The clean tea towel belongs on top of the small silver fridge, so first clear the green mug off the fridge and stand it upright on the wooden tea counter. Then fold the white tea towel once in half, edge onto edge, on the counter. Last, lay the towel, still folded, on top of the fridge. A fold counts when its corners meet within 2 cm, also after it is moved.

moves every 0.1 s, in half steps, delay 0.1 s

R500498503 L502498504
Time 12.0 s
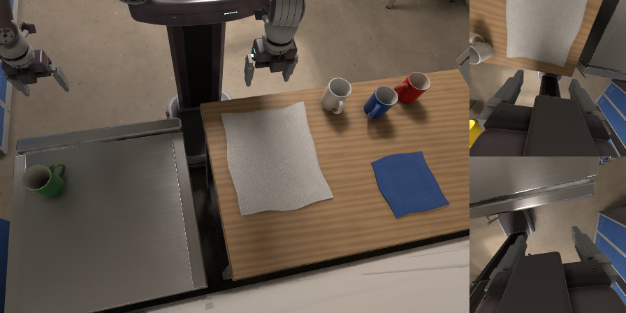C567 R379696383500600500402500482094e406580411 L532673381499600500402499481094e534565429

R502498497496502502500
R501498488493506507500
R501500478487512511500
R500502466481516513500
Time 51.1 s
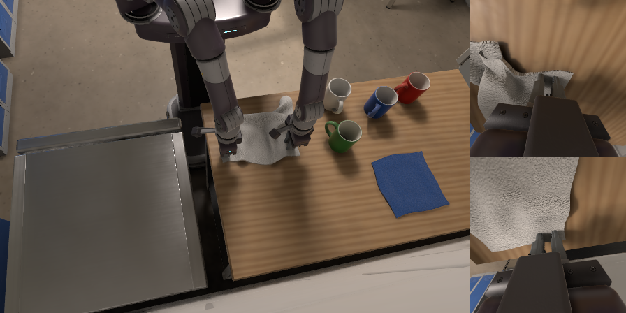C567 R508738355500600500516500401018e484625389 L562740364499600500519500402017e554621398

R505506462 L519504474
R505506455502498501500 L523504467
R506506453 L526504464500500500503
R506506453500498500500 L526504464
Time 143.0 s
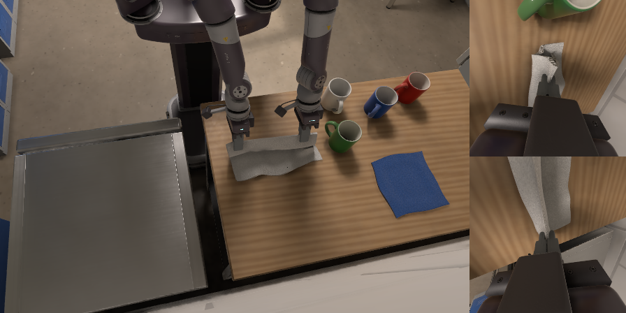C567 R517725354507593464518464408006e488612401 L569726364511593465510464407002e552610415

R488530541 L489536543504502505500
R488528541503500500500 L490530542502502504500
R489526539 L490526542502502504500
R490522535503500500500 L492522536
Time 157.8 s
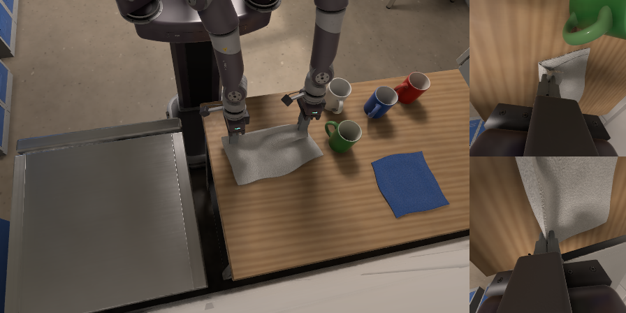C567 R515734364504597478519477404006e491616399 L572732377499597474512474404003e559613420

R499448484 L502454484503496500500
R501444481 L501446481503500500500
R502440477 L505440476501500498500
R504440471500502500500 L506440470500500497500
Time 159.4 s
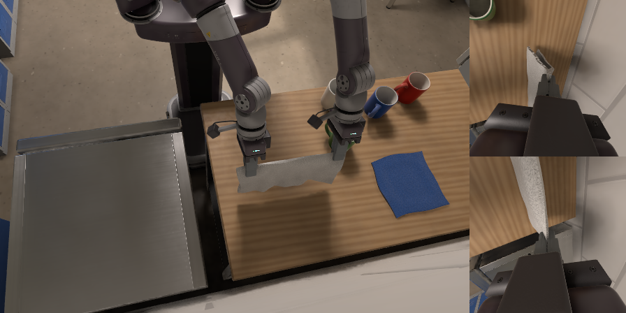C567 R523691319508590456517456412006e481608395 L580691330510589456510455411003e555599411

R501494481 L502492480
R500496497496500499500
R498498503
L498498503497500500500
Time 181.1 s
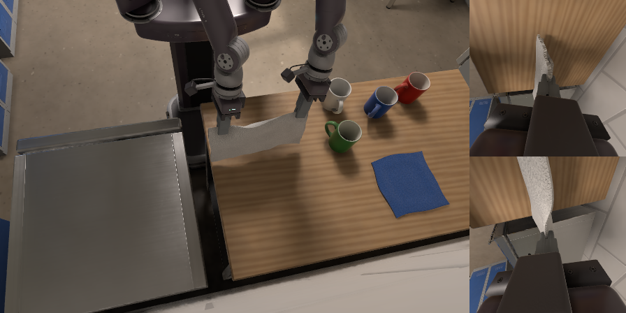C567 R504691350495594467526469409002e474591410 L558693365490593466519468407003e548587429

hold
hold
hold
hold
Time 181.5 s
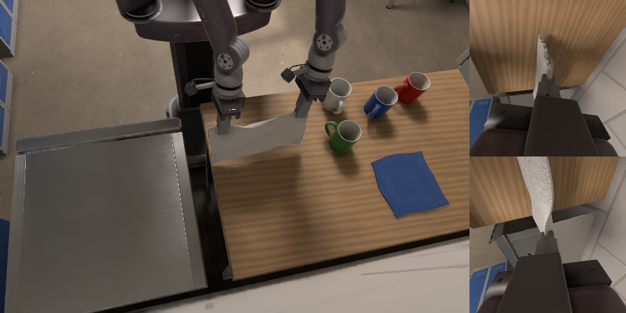C567 R504691350495594467526469409002e474591410 L558693365490593466519468407003e548587429

hold
hold
hold
hold
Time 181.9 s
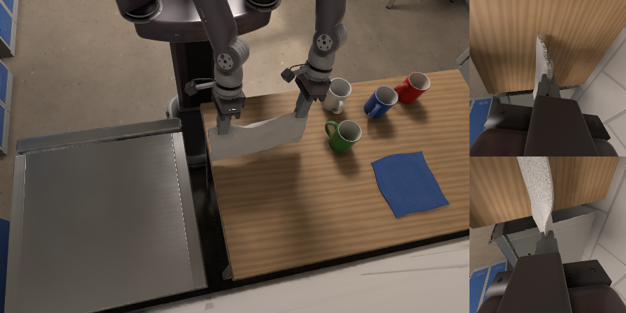C567 R504691350495594467526469409002e474591410 L558693365490593466519468407003e548587429

hold
hold
hold
R487498494500502497500 L489498495498500499500
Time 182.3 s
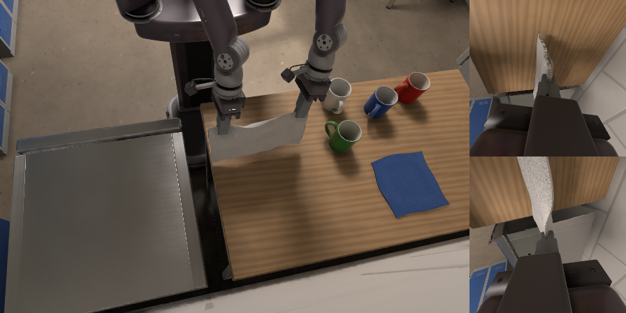C567 R504691350495594467526469409002e474591410 L558693365490593466519468407003e548587429

R476498485 L477496484
R460498477497502498500 L463496473497500498500
R447498467496502499500 L449496464496502499500
R435498461496502499500 L435498456496502499500
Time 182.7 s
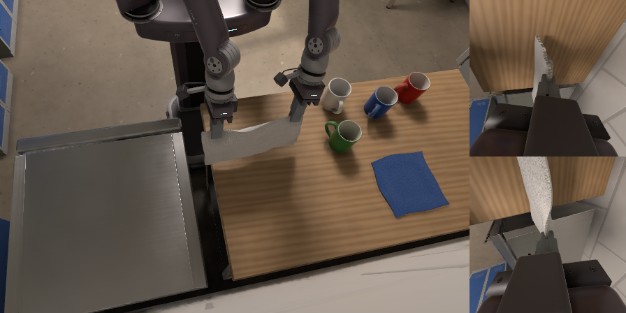C567 R498691346496594466525467409002e471591408 L553693361491593464519466408003e546587428

R425498454496502499500 L425498449494502498500
R422498452494502498500 L422496444494502498500
R420498450493502500500 L422496444494502498500
R420498450493504500500 L422496444493502500500
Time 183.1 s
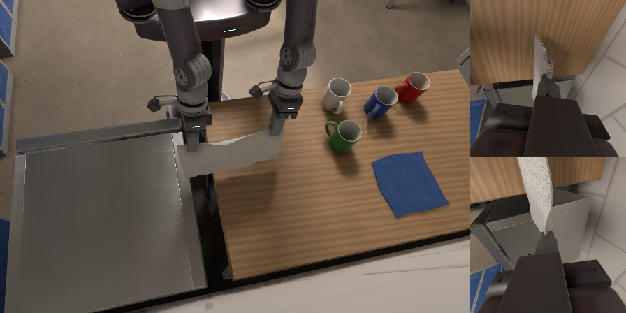C567 R482691335497593463523464410002e464591404 L537693350491592462517463408003e539589422

R422498452494504498500 L421496446493504500500
R422500452493502500500 L422498447
R420500450493502500500 L422498447496502499500
R422500452 L422500447493502500500
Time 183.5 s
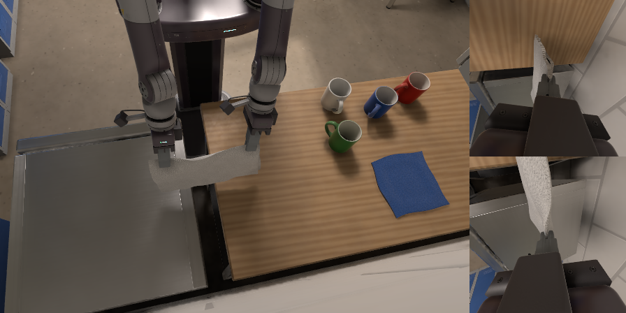C567 R464692324497591459521461411002e455592399 L519693338491591459515460409003e531593414

R422502454496504499500 L422502447493502500500
R422504454493504500500 L423504450494502498500
R421506456493502500500 L423504450493502500500
R422506457494502501500 L423506453493502500500
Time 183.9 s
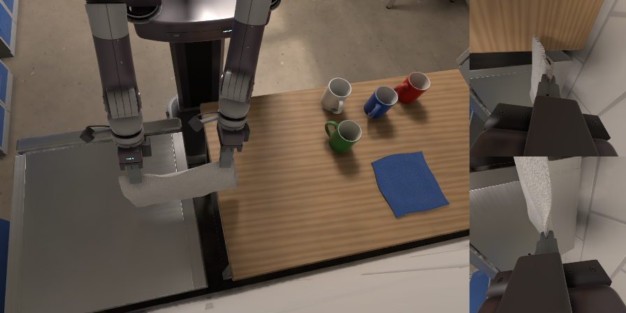C567 R447693314497590456520457412002e447596393 L502695326492589456513457411003e522601408

R422508457494504501500 L423508453
R421510459496504499500 L425510454496502499500
R423512460496502499500 L425510454493502500500
R425512461494502501500 L426510455493502500500
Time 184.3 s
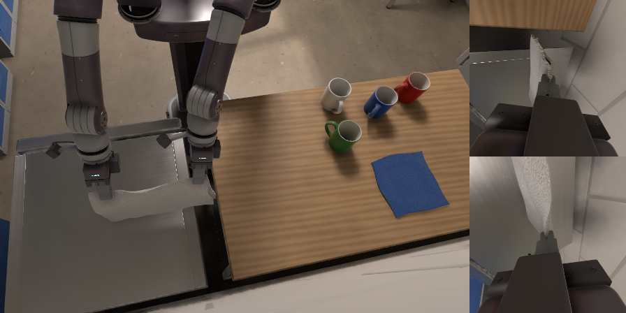C567 R427696303497589454518455412002e435604385 L482698314491588453511454412003e510615400

R428510463493502500500 L430510457494502501500
R438508470 L439508464494502501500
R450506477496502499500 L451506472
R466504483 L465504480
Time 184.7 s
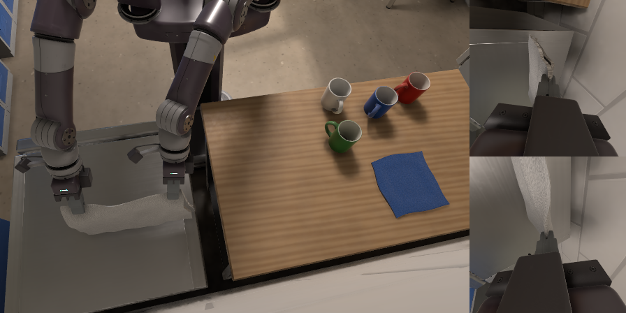C567 R414698296497587451517452414002e429610382 L469700307491587451510452413003e504627397

R478502489497502500500 L479502488497502500500
R491498496 L491500496
R499496502
hold
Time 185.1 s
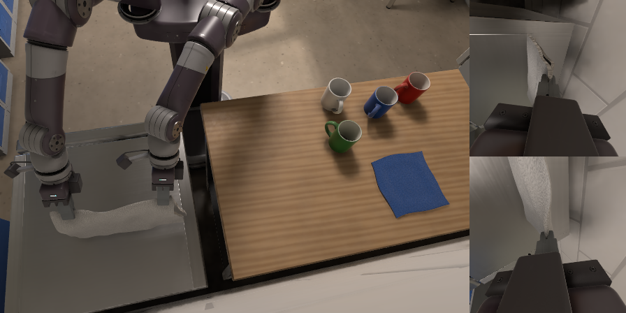C567 R409699294496587450516451414002e426613381 L465701304490586450509451413003e501639395

R502498504
hold
hold
R503496502 L507498505
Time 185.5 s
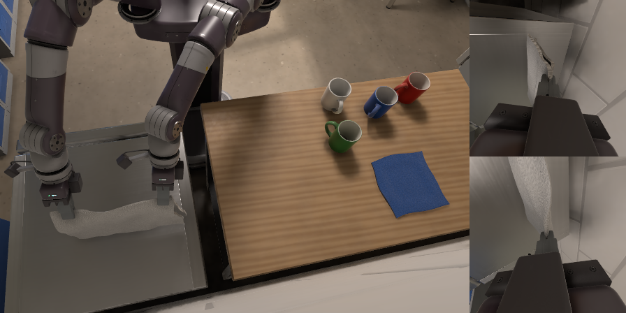C567 R409699294496587450516451414002e426613381 L465701304490586450509451414003e501639395

R505496503 L507498507
R505496503 L507498507
hold
hold
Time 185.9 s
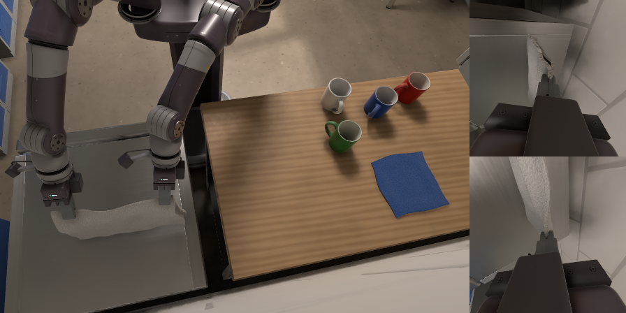C567 R410699294496587450516451414002e426613381 L466701304490586450509451414003e501637395

hold
hold
hold
hold
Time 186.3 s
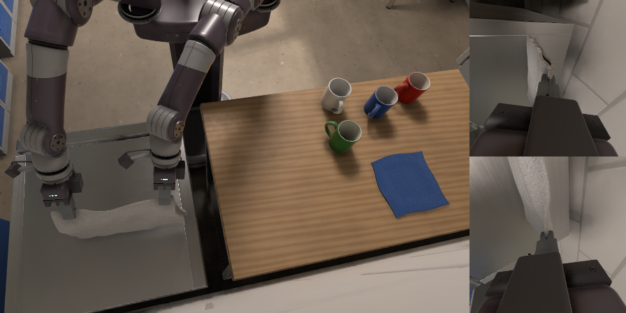C567 R410699294496587450516451414002e426613381 L466701304490586450509451414003e501637395

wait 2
R501498506 L501498506
R498504513503500502500 L495502514502498501500
R491512523507500505500 L489510526504498501500
R483520537508500503500 L482520539509500501500
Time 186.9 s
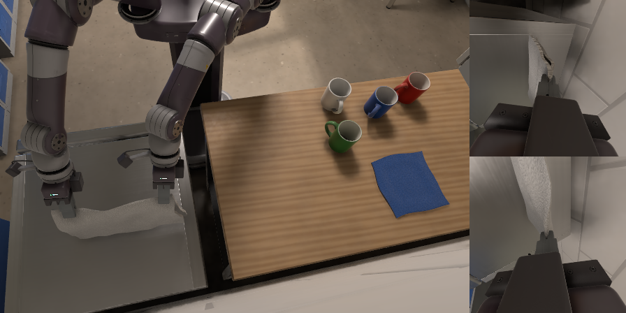C567 R409700295495588452517453413002e426613381 L464702306490586451510452413003e501637395

R478528548510500503500 L480530549510500503500
R479534557513500502500 L479532557512500504500
R482538563515500503500 L480536562515500503500
R484536567517500504500 L482538566518500503500
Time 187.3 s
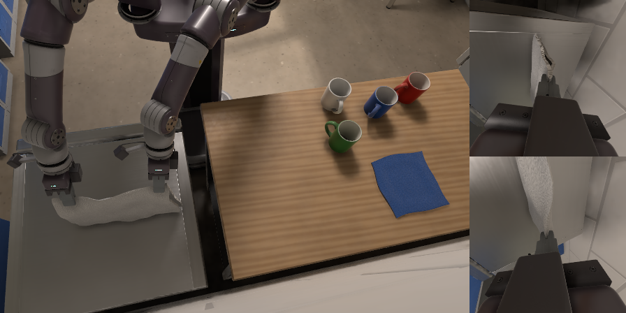C567 R405708306494591459518461410002e424612382 L460709316489590458511459409003e498633398

R484536567517500504500 L483538569518500503500
R486538568517500504500 L485538570517500504500
R486538568515502503500 L486538568515502503500
R487538567515502503500 L485538566515502503500
